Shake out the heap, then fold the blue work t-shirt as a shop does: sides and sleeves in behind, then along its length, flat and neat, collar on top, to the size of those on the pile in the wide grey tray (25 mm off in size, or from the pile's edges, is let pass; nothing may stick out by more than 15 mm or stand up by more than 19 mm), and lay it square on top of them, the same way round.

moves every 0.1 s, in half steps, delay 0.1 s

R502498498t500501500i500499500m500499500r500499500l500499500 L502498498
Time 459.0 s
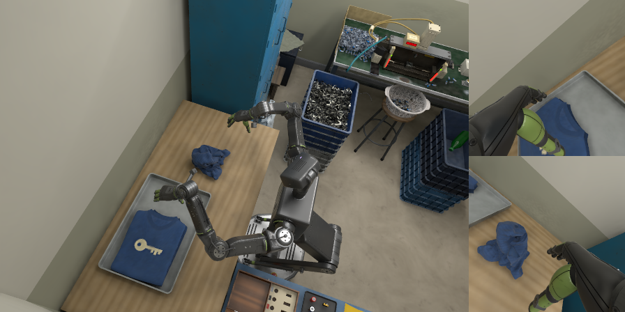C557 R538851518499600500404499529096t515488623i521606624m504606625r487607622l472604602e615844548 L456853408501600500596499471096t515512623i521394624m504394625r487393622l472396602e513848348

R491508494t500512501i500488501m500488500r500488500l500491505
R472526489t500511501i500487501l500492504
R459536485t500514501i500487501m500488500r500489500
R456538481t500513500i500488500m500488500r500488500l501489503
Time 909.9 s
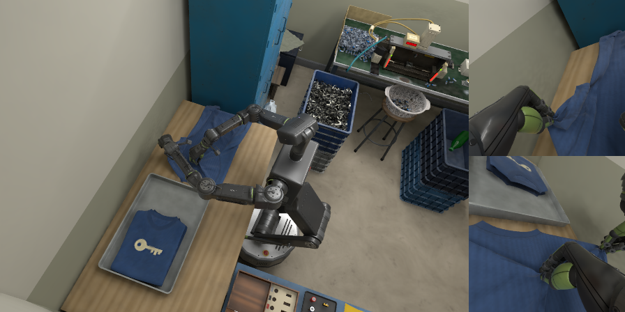C557 R481913496500600500412500452000t514541625i522551626m504552626r487547622l472549609e562861555 L440893508493598516542517411000t514460625i522449626m503450626r487453622l472451609e499847420

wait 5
R492500503500502500500
R485502509
R481502509500502502500e490494490
R481502509500502502500
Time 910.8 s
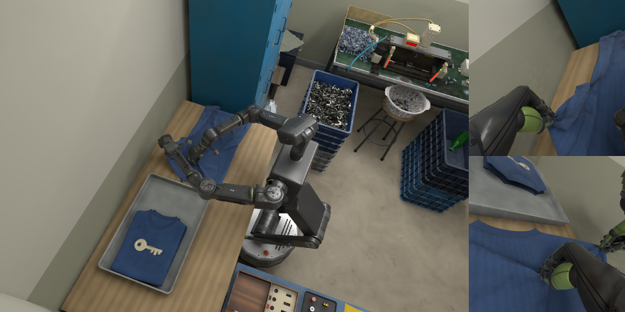C557 R478914497500600500412500453000t514541625i522551626m504552626r487547622l472549609e561860553 L440893508493598516542517411000t514460625i522449626m503450626r487453622l472451609e499847420

R481502507
R483502507498502500500
R489506506
R496508503
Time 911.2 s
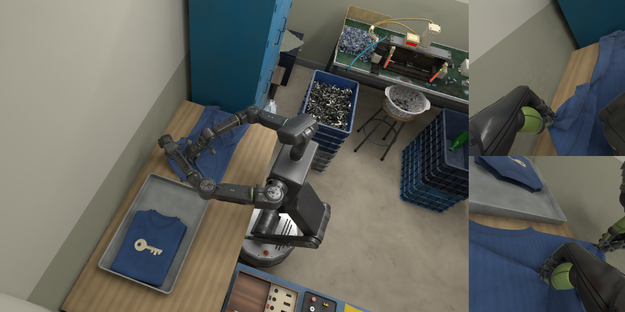C557 R474915499500600499411500454000t514541625i522551626m504552626r487547622l472549609e560861551 L440893508493598516542517411000t514460625i522449626m503450626r487453622l472451609e499847420

R500506500
hold
hold
hold
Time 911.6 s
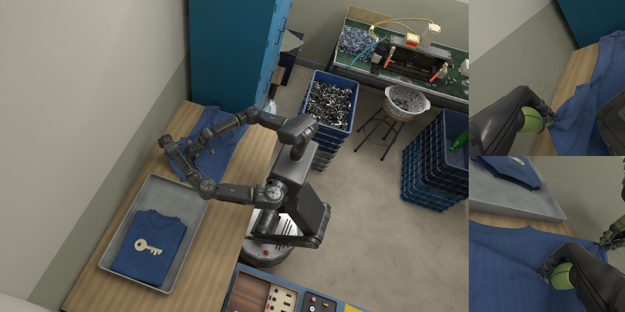C557 R473916499500600499411500454000t514541625i522551626m504552626r487547622l472549609e559861551 L440893508493598516542517411000t514460625i522449626m503450626r487453622l472451609e499847420

Rt505533483i497481491m500489494
Rt503520490i498490495m500496496r500506500l499505501
Rt502499498i499507500m500507499r500512500l499511501
Rt502487500i499509499m501511500r500516501l500518501
Rt502485501i499514500m501512500r500510500l501513499
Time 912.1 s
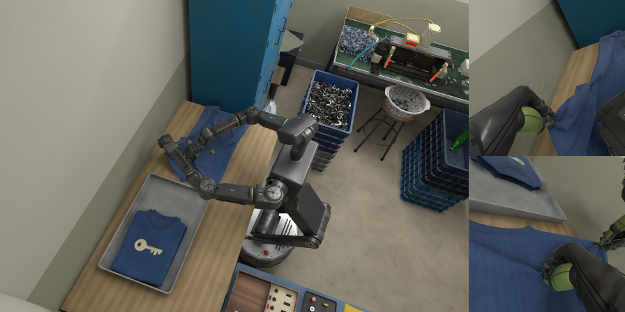C557 R473916499500600499411500454003t515539623i521556625m504558625r487558622l471560610e559861551 L440893508493598516542517411000t514460625i522449626m503450626r487453622l472451609e499847420

Rt500486501i500511500r500508500l501507499
Rt500495500i500506500m500503499l501503499
Ri500501500
Rt500501500m500499500
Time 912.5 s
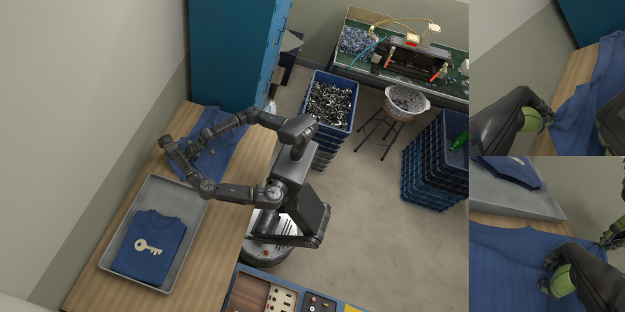C557 R473916499500600499411500454024t515527624i521566625m504565625r487566622l473568609e559861551 L440893508493598516542517411000t514460625i522449626m503450626r487453622l472451609e499847420

R502496502t500501500
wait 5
R502496500
R504492501
R507484503
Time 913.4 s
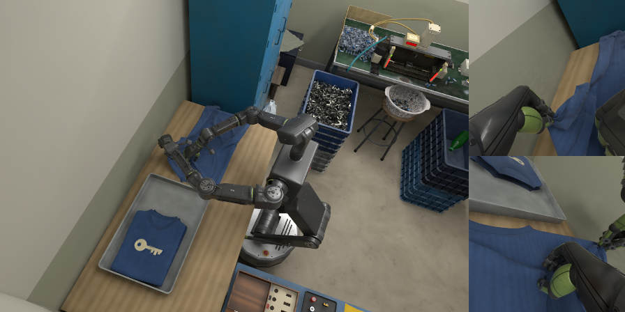C557 R473916499500600499411500454023t515528624i521566625m504565625r487566622l473568609e560861551 L440893508493598516542517411000t514460625i522449626m503450626r487453622l472451609e499847420

R509476504
R509472506
R511474514502504500500t500498500i500502500m500502500r500502500l500502500
R519478539500512500500
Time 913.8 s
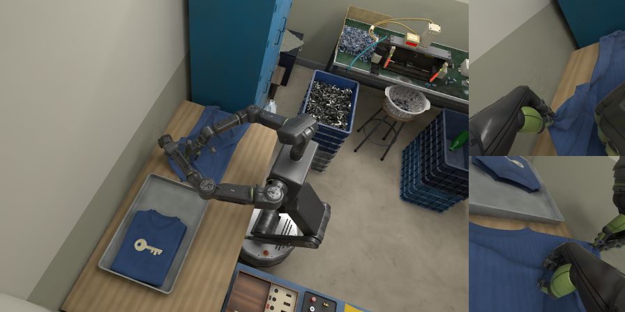C557 R475911500500600500411500455023t515528624i521566625m504565625r487566622l473568609e561859554 L440893508493598516542517411000t514460625i522449626m503450626r487453622l472451609e499847420

R529484560500520500500
R533486571500524500500
R531486570500524500500e538486544
R531488570500522500500
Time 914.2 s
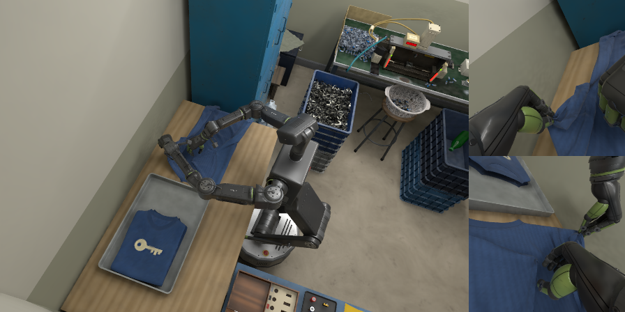C557 R480908513499600500405499468027t515526624i521568625m504567625r487568622l473570609e569857564 L440893508493598516542517411000t514460625i522449626m503450626r487453622l472451609e499847420

R530486568500522500500
R530486568500524498500
R528486568500524498500
R529488570502524500500
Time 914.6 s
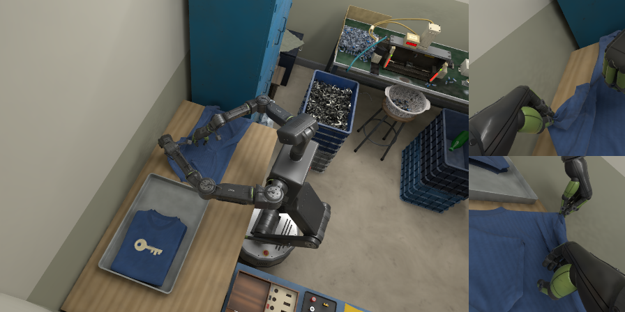C557 R486906528500600500401500486027t515526624i521568625m504567625r487568622l473570609e578855572 L440893508493598516542517411000t514460625i522449626m503450626r487453622l472451609e499847420

R531488570502524500500
R530486568500524500500
R530486568500522500500e539488524
R530486568502522500500e536482522
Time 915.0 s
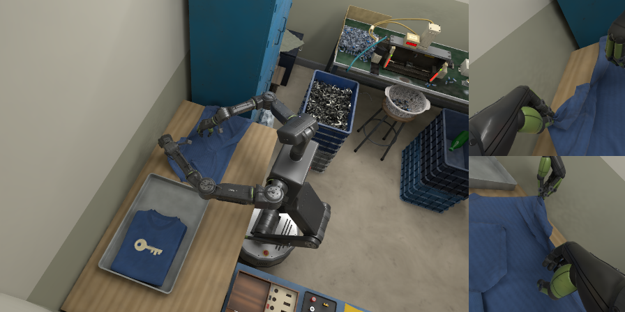C557 R492903544500600500400500504027t515526624i521568625m504567625r487568622l473570609e587853578 L440893509493599516542517411000t514460625i522449626m503450626r487453622l472451609e499847420

R530486568502524500500e534486518
R528486568500524498500
R525488561500520500500
R516492532500512500500
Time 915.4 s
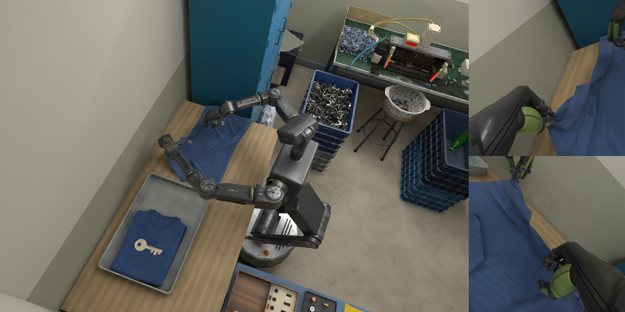C557 R498901559500600500402500521027t515526624i521568625m504567625r487568622l473570609e595851582 L440893509493599516542517411000t514460625i522449626m503450626r487453622l472451609e499847420

R507496507
hold
hold
hold
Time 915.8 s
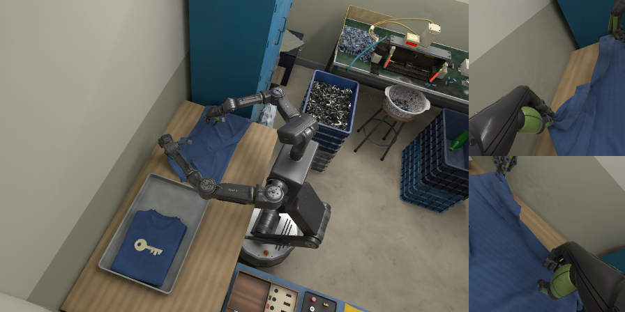C557 R499900562500600500403500524027t515526624i521568625m504567625r487568622l473570609e596851582 L440893509493599516542517411000t514460625i522449626m503450626r487453622l472451609e499847420

hold
R499498496
hold
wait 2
R499502518500504502500t500493500i500507500m500507500r500507500l500507500
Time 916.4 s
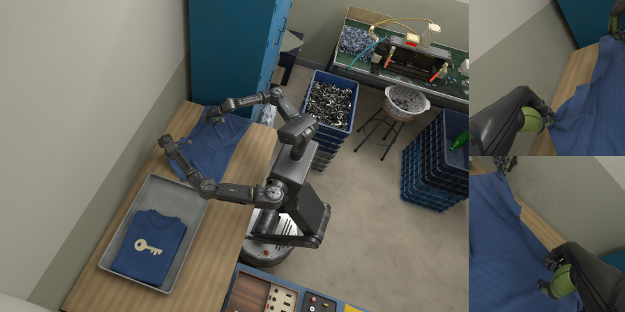C557 R499900561500600500403500524027t515526624i521568625m504567625r487568622l473570609e595851582 L440893509493599516542517411000t514460625i522449626m503450626r487453622l472451609e499847420

R495508538503506504500
R492512548503508504500m500506500
R492512548501508506500
R492510548501508506500
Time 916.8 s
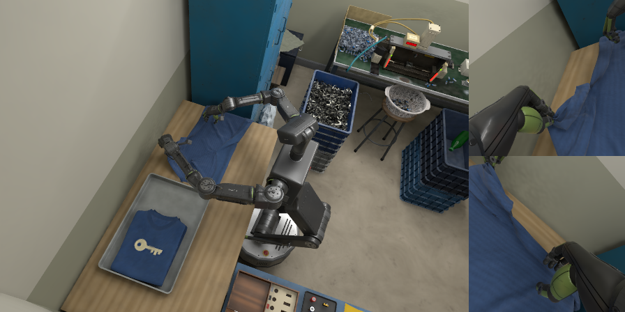C557 R497903570498600501404498529040t515520624i521574625m504574625r487574622l473576609e597852582 L440893509493599516542517411000t514460625i522449626m503450626r487453622l472451609e499847420

R494510546503508506500
R492510546503508506500
R492510546503508504500
R492510546501508504500
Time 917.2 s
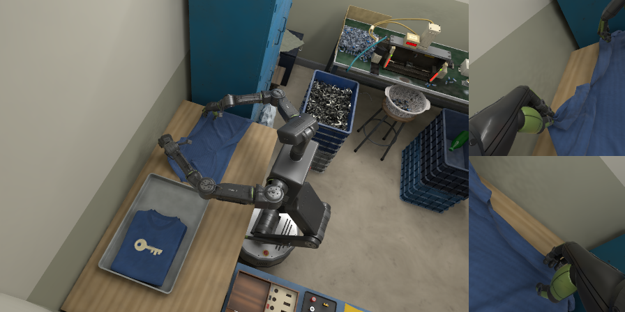C557 R495906580494600503406494534041t515519624i521575625m504574625r487575622l473577609e597854582 L440893509493599516542517411000t514460625i522449626m503450626r487453622l472451609e499847420

R492512546501510506500
R494512546503510506500
R493510542503508504500
R496504525
